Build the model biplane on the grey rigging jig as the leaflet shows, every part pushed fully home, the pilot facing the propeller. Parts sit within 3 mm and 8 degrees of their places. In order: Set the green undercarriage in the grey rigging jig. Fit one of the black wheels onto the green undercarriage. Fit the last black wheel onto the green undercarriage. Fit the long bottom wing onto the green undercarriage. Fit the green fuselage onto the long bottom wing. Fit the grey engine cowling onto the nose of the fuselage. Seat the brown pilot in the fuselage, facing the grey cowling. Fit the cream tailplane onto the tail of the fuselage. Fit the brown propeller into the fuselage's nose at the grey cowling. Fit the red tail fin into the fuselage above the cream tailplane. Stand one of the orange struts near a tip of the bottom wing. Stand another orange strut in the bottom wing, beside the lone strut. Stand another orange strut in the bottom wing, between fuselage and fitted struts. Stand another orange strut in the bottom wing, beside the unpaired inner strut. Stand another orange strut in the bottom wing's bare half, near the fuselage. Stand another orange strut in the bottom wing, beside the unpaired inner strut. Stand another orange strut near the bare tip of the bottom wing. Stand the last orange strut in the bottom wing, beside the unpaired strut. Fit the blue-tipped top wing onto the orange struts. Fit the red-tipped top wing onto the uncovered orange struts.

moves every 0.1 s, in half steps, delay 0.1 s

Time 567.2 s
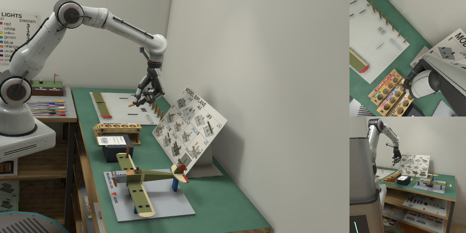C522 R479655653444578474572562531000t521557676i524577678m509564589r486561579l469560572e405556609

R496500428475530500500
R494502426476530499500
R494500429476530499500
R494500426475530497500t505516494
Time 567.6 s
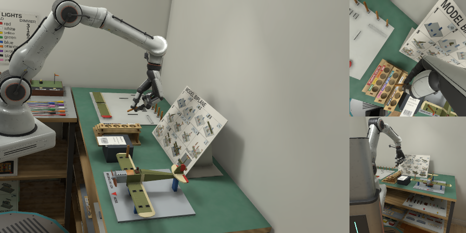C522 R478655638438575476576564502000t521557676i524577678m509564589r486561579l469560572e404555606

R496500428476530496500
R493500428475530494500
R494500429476530493500
R493500431476528493500
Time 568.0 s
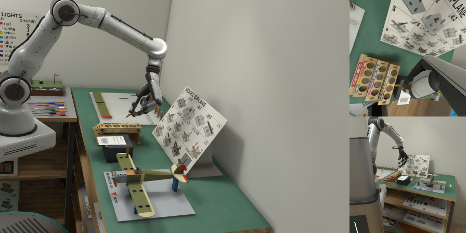C522 R478655622435573479576559472000t522557676i524577678m509564589r486561579l469560572e402553603

R493500428475528491500
R494500429475528489500
R494500432475528486500
R493500434475528486500
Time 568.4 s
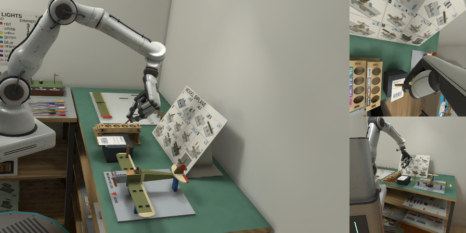C522 R477655607437575481571545446000t522557676i524577678m509564589r486561579l469560572e401552600

R492498432475526486500
R492500432475526486500
R493500436475526486500
R493500436475526486500
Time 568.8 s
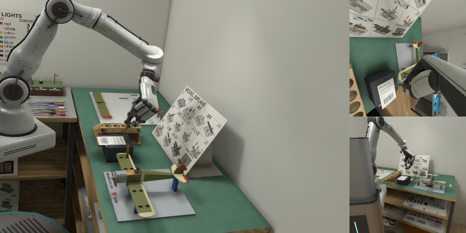C522 R476655592442579480561526425000t522557676i524577678m509564589r486561579l469560572e400551598

R493500436475524486500
R493500436475526486500t506516495
R493502436476526484500
R490508439476524484500
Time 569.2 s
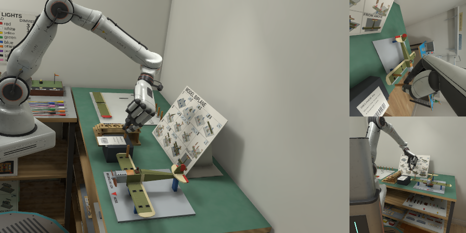C522 R476655578448582477546505411000t522557676i524577678m509564589r486561579l469560572e401551597

R492528452480520489500
R494548466484514493500
R496552482492506497500
R497542494496502499500
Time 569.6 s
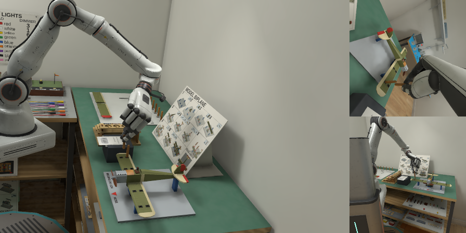C522 R475662568451583474534490406000t523557676i524577678m509564589r486561579l469560572e406554596

R499522499
hold
hold
hold
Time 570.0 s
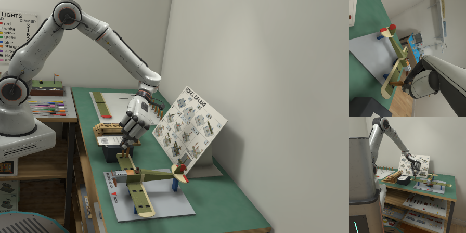C522 R475666568451583473533489406000t523557676i524577678m509564589r486561579l469560572e407555597

hold
R499500501
R497500503
hold
hold
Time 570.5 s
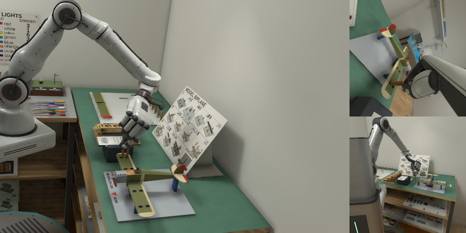C522 R475667568452583473533489406000t523557676i524577678m509564589r486561579l469560572e407555597

hold
R496500501500500503500
R494500503500500506500
R494502503500500506500
R496504501
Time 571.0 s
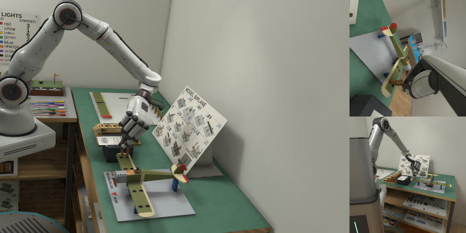C522 R474667569449582473534490406000t523557676i524577678m509564589r486561579l469560572e408556597

hold
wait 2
R499500501
R499502501
hold
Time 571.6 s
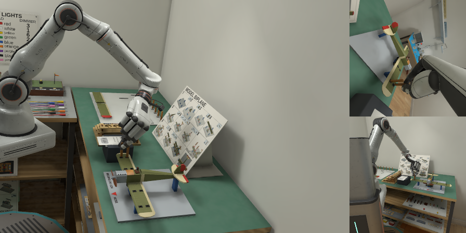C522 R474668569449582473534490406000t523557676i524577678m509564589r486561579l469560572e409556598

R497502500
R497502500
R497502500
R497502500
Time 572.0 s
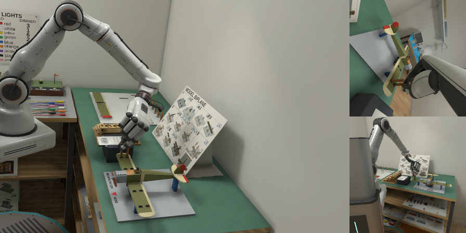C522 R474668569449582473534490406000t523557676i524577678m509564589r486561579l469560572e409556598

R499502499
hold
hold
hold
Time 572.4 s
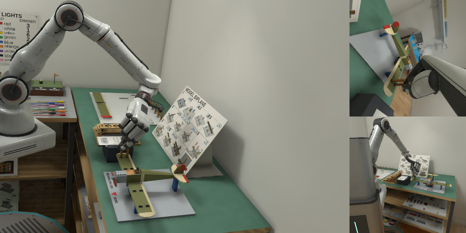C522 R474669569449582473534490406000t523557676i524577678m509564589r486561579l469560572e409557598

hold
hold
R499504501
R499510501
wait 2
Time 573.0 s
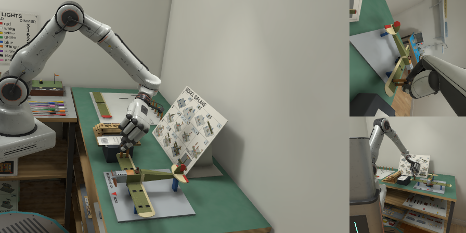C522 R474670569449581473534490406000t523557676i524577678m509564589r486561579l469560572e410557598

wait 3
R499500499
hold
R497500500
hold
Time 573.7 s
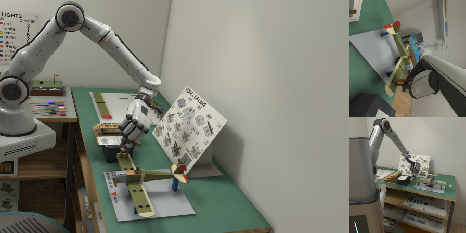C522 R474670569449582473534490406000t523557676i524577678m509564589r486561579l469560572e410557598

hold
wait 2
Rt502508497i501491497
Rt500499500i500499500
Ri500501500
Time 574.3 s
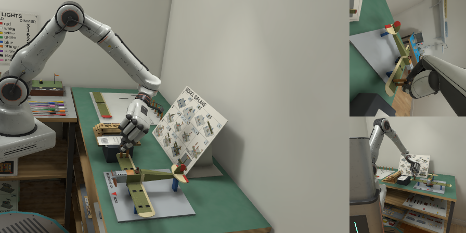C522 R474670569449582473534490406000t522556676i524578678m509564589r486561579l469560572e410557598

Rt501499500i500502500
Rt501499500i500502500
Rt501498500i500503500
Rt500494500i499506500m500499506r500498505l501498505
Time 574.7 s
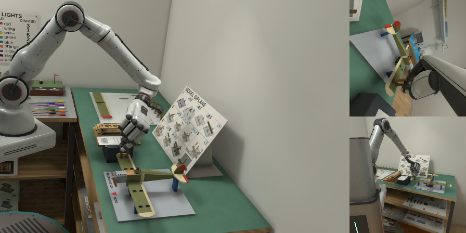C522 R474670569449582473534490406000t523554677i524580679m509564589r486561579l469560572e410557598

Rt499494500l500498504
Ri499503500m500499511r500498509l501497508
Rr500498507l500499505
Rm500501505r500501505l500500504
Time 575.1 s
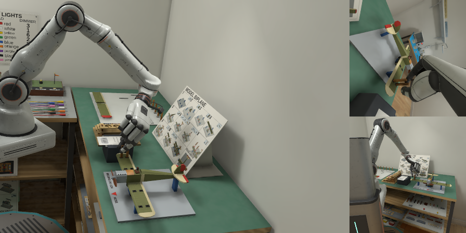C522 R474670569449582473534490406004t522548677i523585679m509562599r486558588l469556579e410557598

Rm500500503r500500503l501500502
Rm500500503r500500503l501500502
Rl501500502
Rm500500502r500499502l500500502
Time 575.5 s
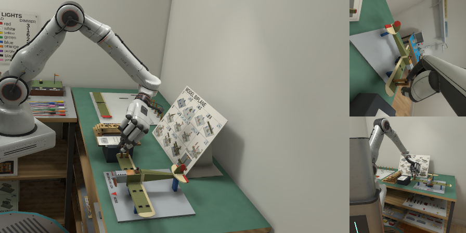C522 R474670569449582473534490406005t522548677i523585679m509562604r486558593l470556583e410557598

R499490499l500499502
R499472499
R499450501501498501500
R499428504l501500500
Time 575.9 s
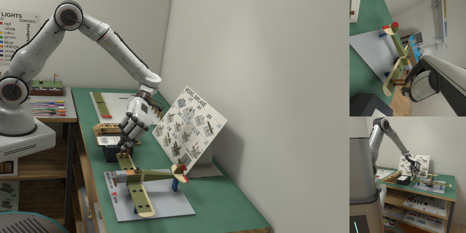C522 R474665569449581473534491407005t522548677i523585679m509562605r486557594l469555585e407555597

R501432521506492506500
R504458547514484511500
R504484564518476516500
R504494569518474516500
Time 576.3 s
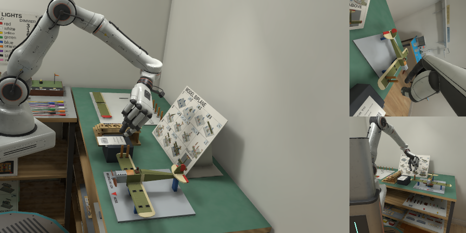C522 R475655578446580474545502411005t522548677i523585679m509562605r486557594l470556585e402552598

R504498569518474516500
R506500571521474516500
R507500569524476516500
R506500571524476516500
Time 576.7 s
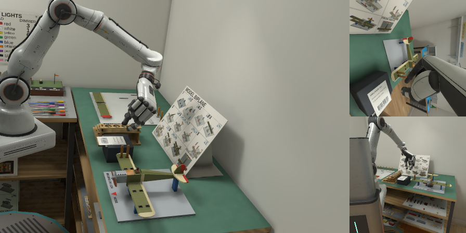C522 R476655593441577474560520423005t522548677i523585679m509562605r486557594l470556585e402553601

R506500568523474514500
R504502569521474513500
R504502569521474513500
R506500571521474513500
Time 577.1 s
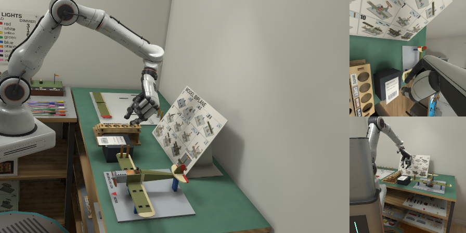C522 R477655609438574473571538441005t522548677i523585679m509562605r486557594l470556585e403554604

R506498571521474510500
R504500572521472510500
R503500574521470510500
R504500572521472507500
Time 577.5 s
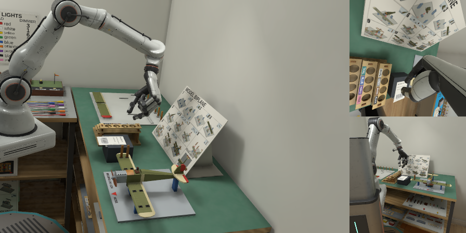C522 R478655624438572470578552464005t522548677i523585679m509562605r486557594l470556585e404555608

R504498572521472507500
R503500571521470507500
R504500572520470506500
R503498571520472503500
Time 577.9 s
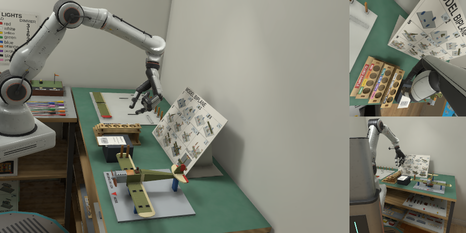C522 R480655640441573466580560490005t522548677i523585679m509562605r486557594l470556585e405557611

R503498571521470504500
R503500571520470503500
R503500571520470503500
R501498572520470500500
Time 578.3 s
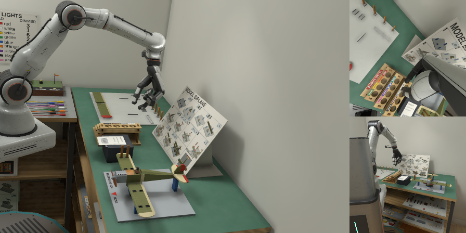C522 R481655656447576462577562518005t522548677i523585679m509562605r486557594l470556585e406559615

R503498571520470500500
R503498574520468500500
R503498574520468497500
R501498575520470497500
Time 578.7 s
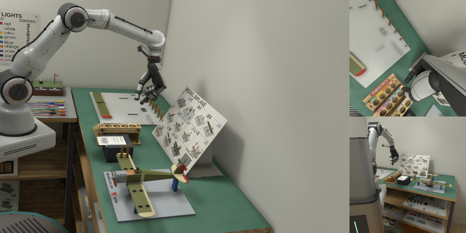C522 R482655672457581461569558543005t522548677i523585679m509562605r486557594l470556585e407562619

R500496574520470497500
R501498572520470494500
R501498572518470493500
R501498572518470493500
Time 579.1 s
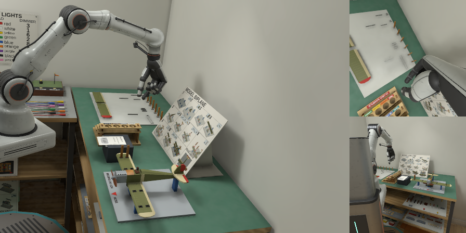C522 R483654689469587462558549566005t522548677i523585679m509562605r486557594l470556585e408564624

R501500572518470493500
R501498572520468492500
R501498572520470492500
R501498572518470490500
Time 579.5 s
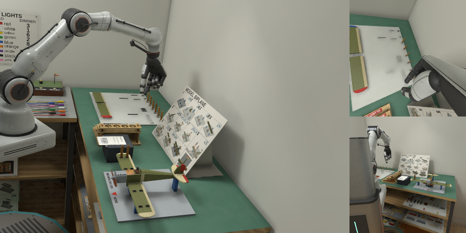C522 R484654705482593468542537583005t522548677i523585679m509562605r486557594l470556585e409568628

R503498571518470487500
R503500574518472487500
R501500575520472486500
R503500576520470486500
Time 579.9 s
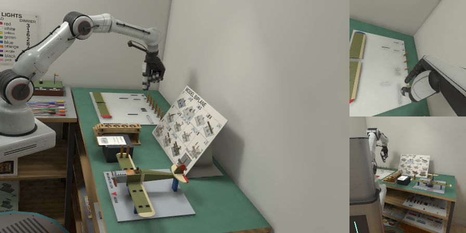C522 R485655722497597477524523594005t522548677i523585679m509562605r486557594l470556585e410572633

R501498575518472484500
R503500576518472482500
R501500578518472482500
R501500578520474480500
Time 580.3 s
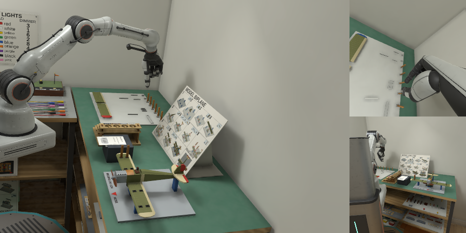C522 R486654740513599490504510599005t522548677i523585679m509562605r486557594l470556585e411577638

R503500576520474480500
R503500576520474480500
R504506575520474480500
R504510572518476482500
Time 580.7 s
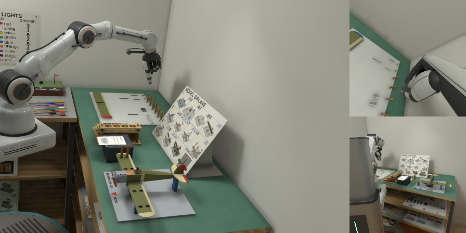C522 R488655758528596507485498599005t522548677i523585679m509562605r486557594l470556585e412584643

R503524565517478483500
R503546554516480484500
R503562540511486489500
R503564523508492494500
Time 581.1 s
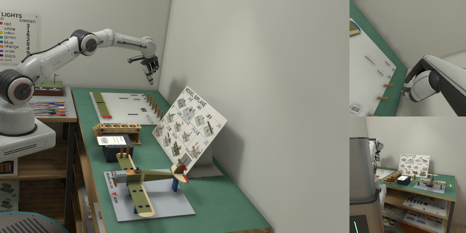C522 R489663771536591519471491595005t522548677i523585679m509562605r486557594l470556585e414593649

R501560510506496497500
R503552500
R500536497
hold
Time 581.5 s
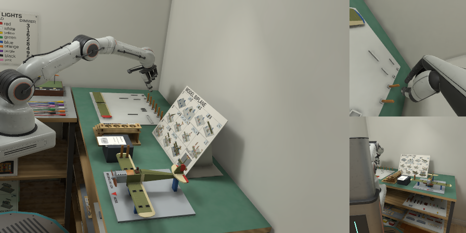C522 R489674772537590522469490594005t522548677i523585679m509562605r486557594l470556585e415597650

R500500497
hold
hold
hold
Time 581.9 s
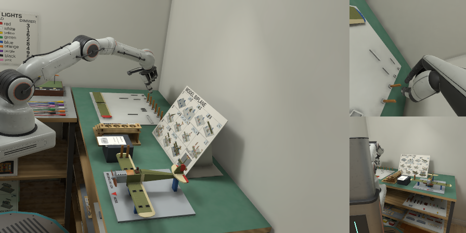C522 R489675772537590522469490594005t522548677i523585679m509562605r486557594l470556585e415597650

hold
R501496496
hold
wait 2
R494510500501500499500
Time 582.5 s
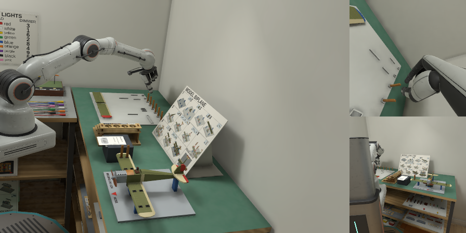C522 R489674772537590522469490594005t522548677i523585679m509562605r486557594l470556585e415597650

R490522501503502497500
R492532500
R497530500
R499526499
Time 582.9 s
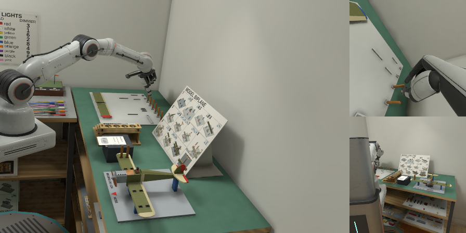C522 R488681773538590523470489595005t522548677i523585679m509562605r486557594l470556585e415598650

R499518499
hold
hold
R500498497
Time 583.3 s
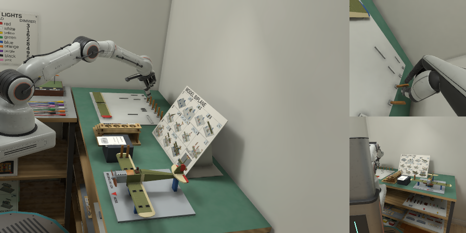C522 R488683773538590523470489595005t522548677i523585679m509562605r486557594l470556585e415599651

Rt499503500i500496500
Rt499505500i500494500
Rt500505500i501494500
Rt500505500i501493500
Rt500505500i501493500
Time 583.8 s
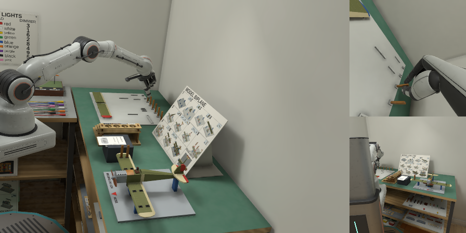C522 R488683773538590523470489595000t521553677i523579679m509562605r486557594l470556585e415599651

Rt500505500
Rt501506498i501492497m500500499r500500499l500500499
Rt502513495i502487495m500500496r500500496l500500496
Rt503520492i503484493m500499495l501500496
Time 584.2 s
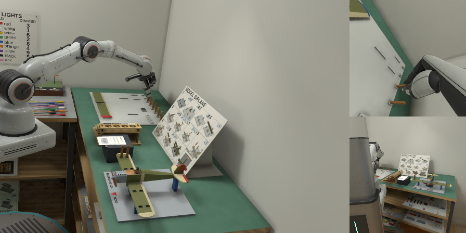C522 R488683773538590523470489595000t521553678i524574678m509562604r486557593l470556584e415599651

Rm500500495r500500496l501501496
Rm500500495r500500496l501501496
Rt502517494m500500496r500500496
Ri502483493m500500496r500501496l500501497
